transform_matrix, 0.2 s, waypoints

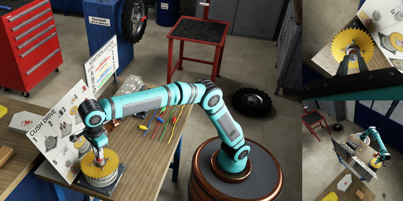R 898 101 149, 0 0 -100, 37 -93 0, 26. Base. Camera 977 918 1055, -28 -73 -62, -93 36 0
matrix: 0.928 0.372 0.004 0.898 0.372 -0.928 0.000 0.101 0.004 0.001 -1.000 0.149; gripper: 0.026
base: 0.000 0.000 0.000

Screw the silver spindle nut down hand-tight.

matrix: 0.939 0.343 -0.004 0.898 0.343 -0.939 0.003 0.101 -0.002 -0.004 -1.000 0.149; gripper: 0.000
